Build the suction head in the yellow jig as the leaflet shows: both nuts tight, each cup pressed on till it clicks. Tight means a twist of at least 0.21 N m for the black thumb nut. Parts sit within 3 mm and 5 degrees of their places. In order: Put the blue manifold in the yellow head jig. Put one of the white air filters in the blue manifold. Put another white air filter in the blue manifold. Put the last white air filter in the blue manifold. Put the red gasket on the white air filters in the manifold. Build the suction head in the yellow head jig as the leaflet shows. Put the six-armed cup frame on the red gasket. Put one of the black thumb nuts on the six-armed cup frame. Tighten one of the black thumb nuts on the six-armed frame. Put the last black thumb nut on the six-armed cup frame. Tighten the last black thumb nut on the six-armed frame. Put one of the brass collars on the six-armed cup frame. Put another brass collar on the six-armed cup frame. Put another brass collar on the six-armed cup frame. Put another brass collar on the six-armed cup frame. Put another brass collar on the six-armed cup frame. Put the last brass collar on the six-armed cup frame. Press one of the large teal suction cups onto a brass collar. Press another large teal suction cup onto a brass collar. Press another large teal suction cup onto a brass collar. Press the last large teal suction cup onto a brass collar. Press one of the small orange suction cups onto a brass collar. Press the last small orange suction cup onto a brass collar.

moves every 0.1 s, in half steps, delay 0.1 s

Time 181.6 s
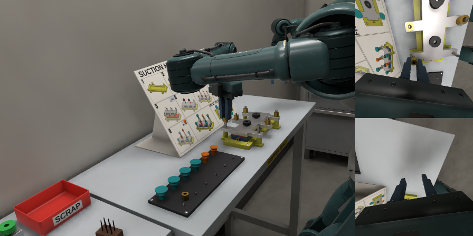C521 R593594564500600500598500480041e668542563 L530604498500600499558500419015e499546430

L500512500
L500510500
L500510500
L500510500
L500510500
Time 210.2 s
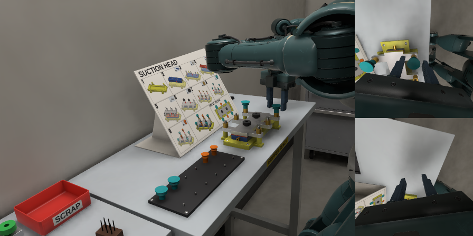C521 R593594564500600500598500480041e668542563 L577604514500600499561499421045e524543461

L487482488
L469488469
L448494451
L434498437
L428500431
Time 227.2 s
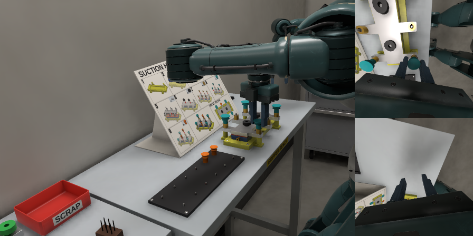C521 R593594564500600500598500480041e668543563 L554604482501600500562499422030e499540431

L500506500501500502500
hold
hold
L500500500500500500500
hold
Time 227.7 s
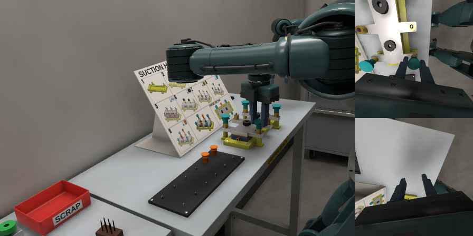C521 R593594564500600500598500480041e668543563 L554604482501600500562499422030e499540431

hold
hold
L500500500500500500515
hold
hold
hold
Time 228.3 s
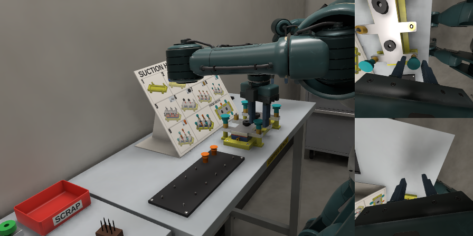C521 R593594564500600500598500480041e668543563 L554604482501600499562499422044e499541431

hold
L498492501503500501500
L496482499503500501492
L480484492
L458490485
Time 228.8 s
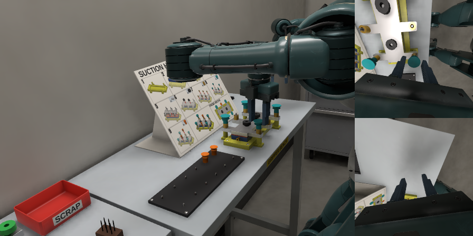C521 R593594564500600500598500480041e668543563 L553602481501600500562500422037e499539430

L437500478
L416508473
L412516468
L412522468498500501500
L416530469
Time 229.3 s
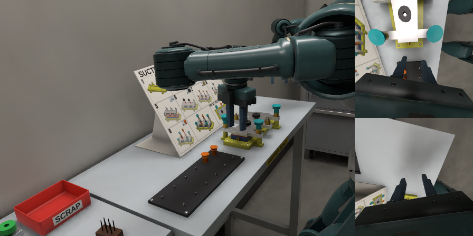C521 R593594564500600500598500480041e668543563 L533604474501600500562500422037e493539413

L422534473
L441528479500498500500e498502458
L463518486
L481508494
hold
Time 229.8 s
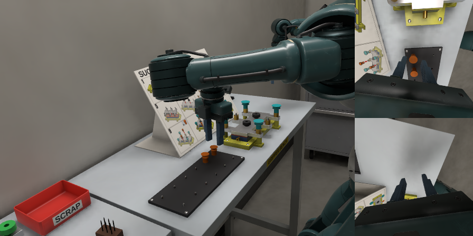C521 R593594564500600500598500480041e668543563 L517610468501600500563499422037e492541399

hold
L500514500
L500526500
L500530500
L500526500
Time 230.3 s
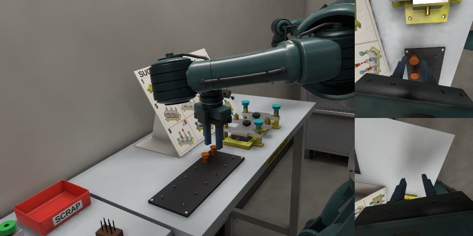C521 R593594564500600500598500480041e668543563 L517614468501600500563499422037e492542399

L500516500
hold
hold
L500500500500500500482
hold
hold
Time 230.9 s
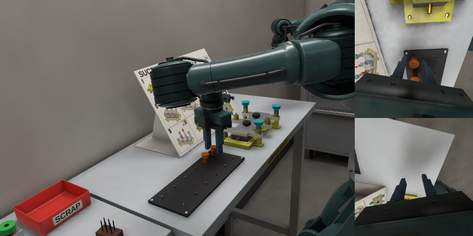C521 R593594564500600500598500480041e668543563 L517617468500600500563499422035e492544399

hold
hold
hold
L500500500500500500495
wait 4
L501484502
L503464503
L511440519
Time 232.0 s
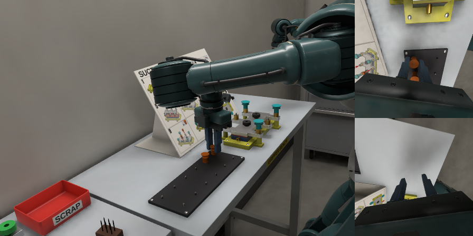C521 R593594564500600500598500480041e668543563 L517616468501600499563499422022e492544399

L520424537
L527416550
L531418555e507456561
L534418558
L534422558
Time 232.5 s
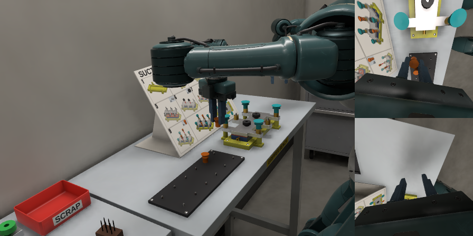C521 R593594564500600500598500480041e668543563 L522596479500600500563499422022e493534410

L530436553
L526454548
L523486547
L526516548
L532542559
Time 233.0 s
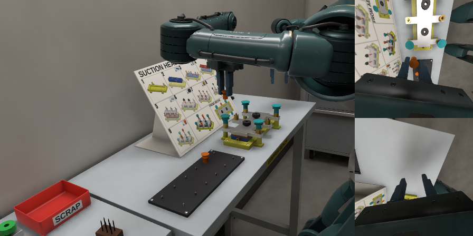C521 R593594564500600500598500480041e668543563 L530581493500600499563499422022e497527426

L536558570e531522567
L539562571
L535560568
L524550549
L515534529
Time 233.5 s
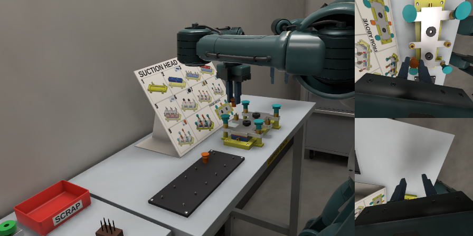C521 R593594564500600500598500480041e668543563 L540596511500600499563499422022e506534444

L506516511
hold
hold
hold
L500502500500500500490
L498506501
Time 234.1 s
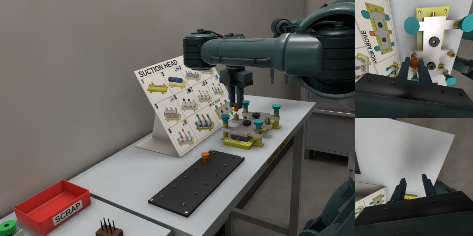C521 R593594564500600500598500480041e668543563 L542600515500600500563499422022e509537448

L498508501
L500510500
L500510500
L500510500
L500510500
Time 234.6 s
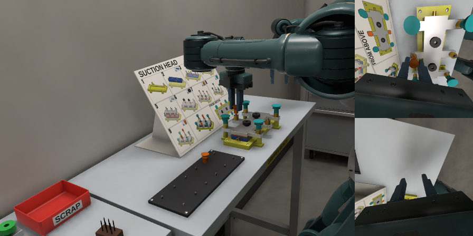C521 R593594564500600500598500480041e668543563 L541603515500600500563499422022e509538448

L500510500
L500508500
L500508500
L500508500
hold
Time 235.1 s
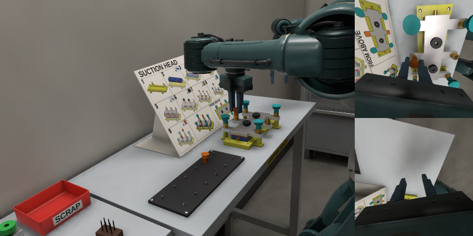C521 R593594564500600500598500480041e668543563 L542604515500600500563499422022e509540448

hold
L500500500
hold
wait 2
L500500500500500500515
hold
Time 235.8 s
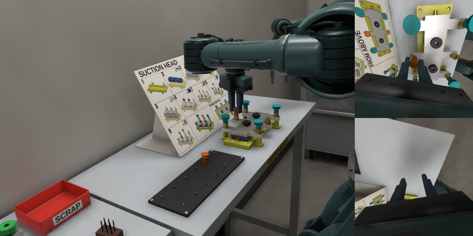C521 R593594564500600500598500480041e668543563 L541604515501600499563499422022e509540448

hold
hold
L500496500
L500482500
L495466493
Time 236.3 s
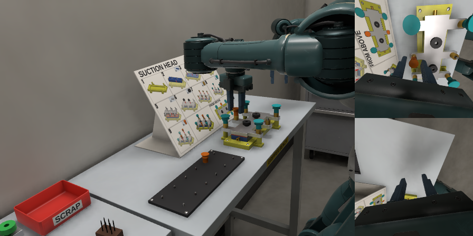C521 R593594564500600500598500480041e668543563 L542604515501600499563499422037e509539448

L487452477
L475452456
L459472430
L449492412e452486415
L444500405
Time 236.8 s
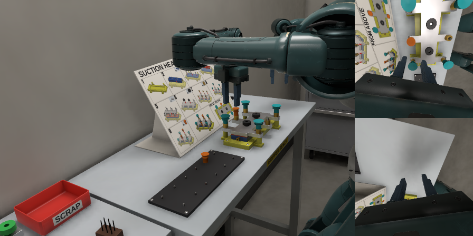C521 R593594564500600499598500480041e668543563 L535594502501600500563499422037e502535438

L444500405
L446502405
L446502405
L444502405498498501500
L447504407e494494391
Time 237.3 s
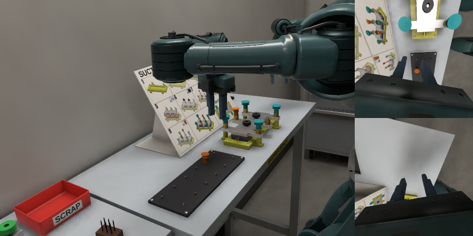C521 R593594564500600499598500480041e668543563 L520594476500600500563500422037e493534409

L451512412
L459528430
L474562458
L488576483
L496564495
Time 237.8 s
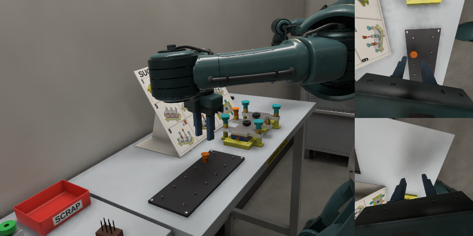C521 R593594564500600500598500480041e668543563 L509604458501600499564499423037e493537386

L500540500
L500518500
hold
hold
L501512502
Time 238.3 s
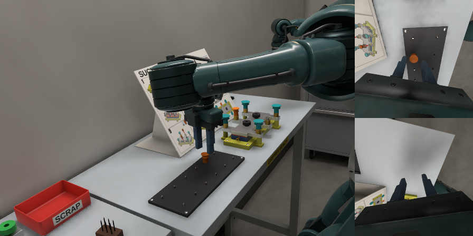C521 R593594564500600500598500480041e668543563 L509611457500600499564499423037e493541386

L501524502
L500530500
L500526500
L500516500
hold
